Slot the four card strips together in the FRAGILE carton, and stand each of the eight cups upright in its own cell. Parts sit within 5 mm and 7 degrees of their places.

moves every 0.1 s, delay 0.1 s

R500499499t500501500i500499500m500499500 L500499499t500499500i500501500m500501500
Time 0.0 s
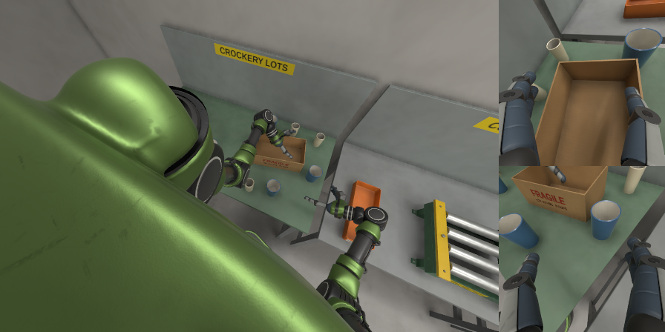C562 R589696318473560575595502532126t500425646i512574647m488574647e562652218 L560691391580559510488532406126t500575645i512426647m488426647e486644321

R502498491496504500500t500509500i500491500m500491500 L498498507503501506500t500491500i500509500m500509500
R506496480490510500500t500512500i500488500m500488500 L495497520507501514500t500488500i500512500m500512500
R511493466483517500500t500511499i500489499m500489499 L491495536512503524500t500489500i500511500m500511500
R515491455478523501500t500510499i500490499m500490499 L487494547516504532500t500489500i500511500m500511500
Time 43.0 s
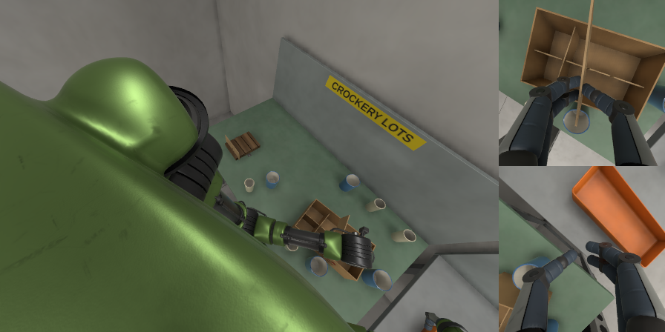C562 R649683196527595484486487402013t500484646i512514646m488515646e550654203 L592682264505594533586513451000t500506644i512493646m488492646e493651277

hold
hold
L499505500499499499500
L500510500
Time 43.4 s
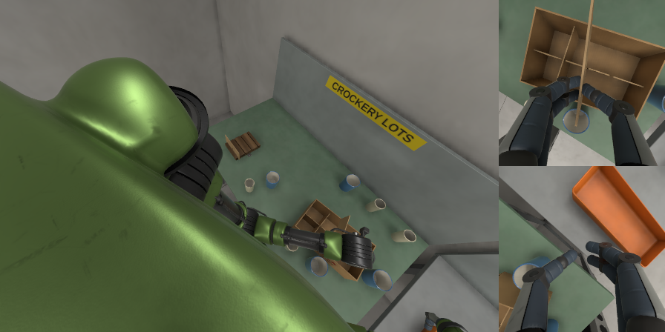C562 R649683196527595484486487402013t500484646i512514646m488515646e551654203 L592682264505594533586512450000t500506644i512493646m488492646e494651276

L499516500499500498500
L498519501500503499500
L496524502500509499500
L494527503500514499500
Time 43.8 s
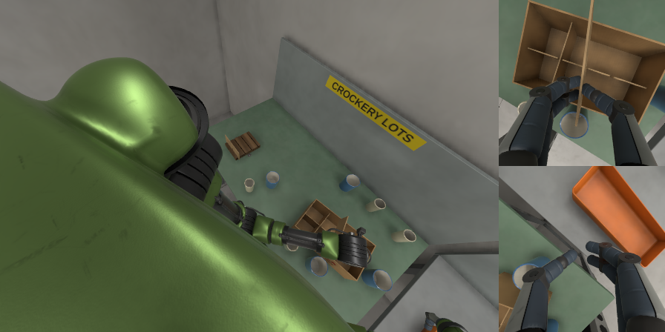C562 R649683196527595484486487402013t500484646i512514646m488515646e551654203 L592687264507594532586511450000t500506644i512493646m488492646e492651277

L494531503500516499500
L494533503500514500500
L496534502500510500500
L497534501
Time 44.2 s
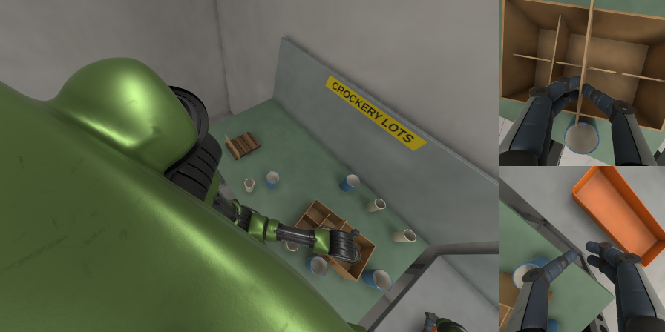C562 R649683196527595484486487402013t500484646i512514646m488515646e551654203 L591697265512594531577511437000t500506644i512493646m488492646e488652278

L498532500
L498529500t500481490i500519491
L498523500
L498517500
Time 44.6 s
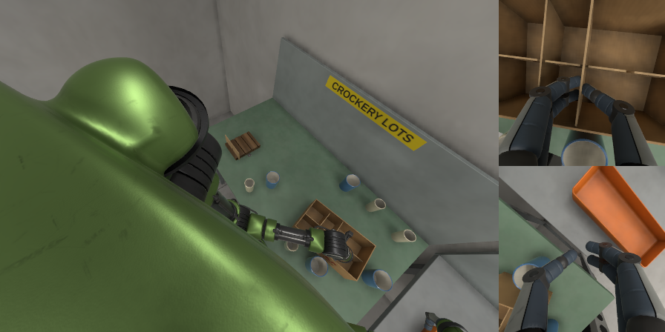C562 R649683196527595484486487402013t500484646i512514646m488515646e551654203 L591707265513594531575511434000t500507645i512493646m488492646e486653279

L498510500
hold
hold
hold
L499502500t500485492i500514493m500514493
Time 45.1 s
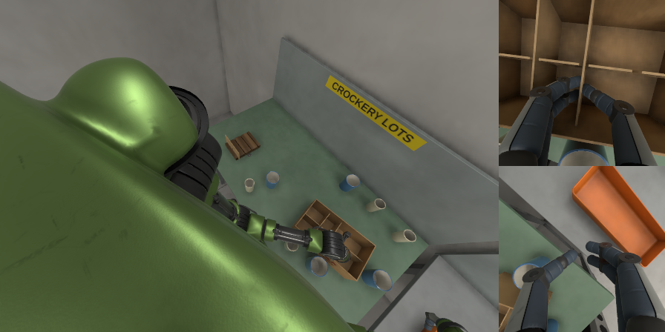C562 R649683196527595484486487402013t500484646i512514646m488515646e551654203 L591710265513594531575511434000t500507645i512493646m488493646e486653279

Lt500495498i500505498m500505498
Lt500501500i500499500m500499500
L498500500t500502500i500498500m500498500
L498494501t500503500i500497500m500497500
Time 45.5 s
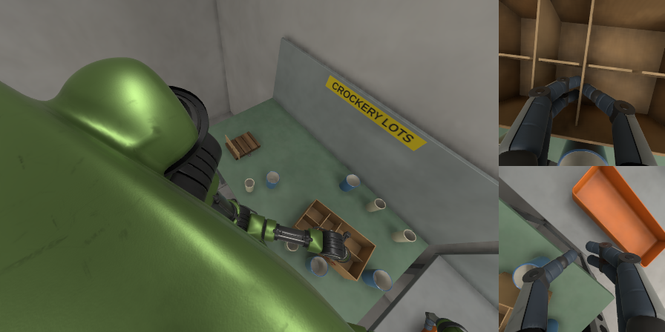C562 R649683196527595484486487402013t500484646i512514646m488515646e551654203 L592710265513594531575511434000t500508645i512491647m488491646e487653279

L498485501t500504500i500496500m500496500
L496471503500499500500t500506500i500495500m500495500
L491462508500497500500m500497500
L478463524499493500500i500498500
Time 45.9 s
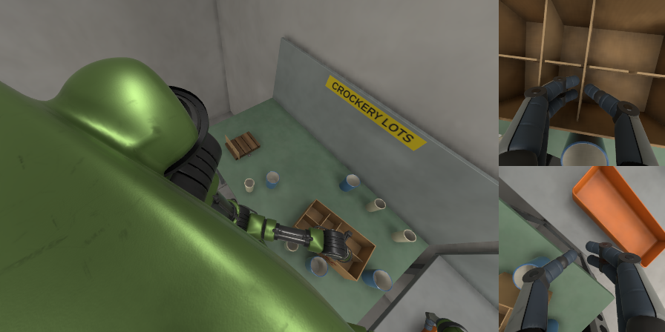C562 R649683196527595484486487402013t500484646i512514646m488515646e551654203 L591705266513594530575511435010t500514645i512487646m488487646e486653279

L464470541498488500500
L452480555497484500500
L445488562497482500500
L443493565498481500500
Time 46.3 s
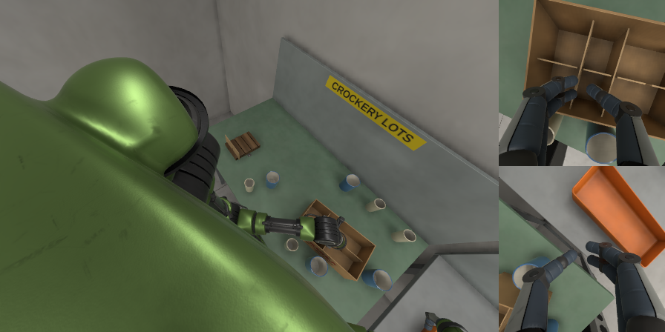C562 R649683196527595484486487402013t500484646i512514646m488515646e551654203 L580696278509595529582509444013t500515645i512486646m488486646e477654282

L442495566498480500500
L442496566499480500500
L442497566499480500500
L442497566499480500500
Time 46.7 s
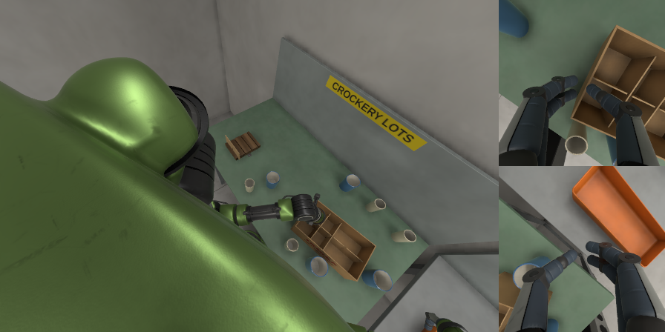C562 R649683196527595484486487402013t500484646i512514646m488515646e551654203 L563695298503596528592508462013t500515645i512486646m488486646e461654282

L442498566499480500500
L442498567500480500500
L442499567500480501500
L442500567501480501500
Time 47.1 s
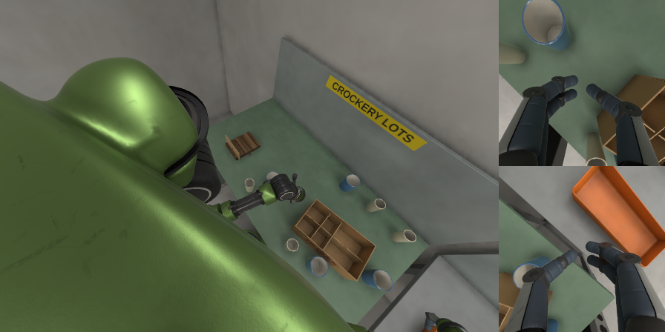C562 R649683196527595484486487402013t500484646i512514646m488515646e551654203 L545694319498597526598507483013t500515645i512486646m488486646e451651275

L442500567501480501500
L442501567501480501500
L441502567501480501500
L441503568502480502500
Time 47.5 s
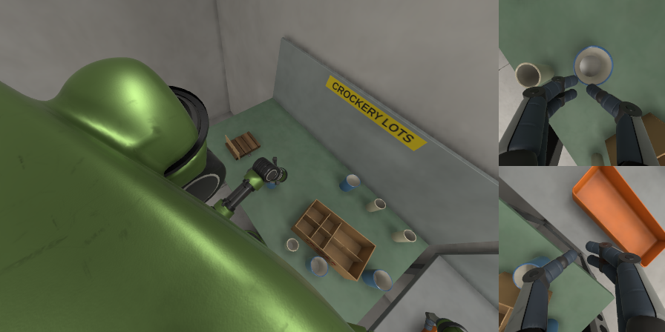C562 R649683196527595484486487402013t500484646i512514646m488515646e551654203 L527694340492597525600507504013t500515645i512486646m488486646e452651265

L441503568502481502500
L442503568502481502500
L441504568502480502500
L441504568503480502500
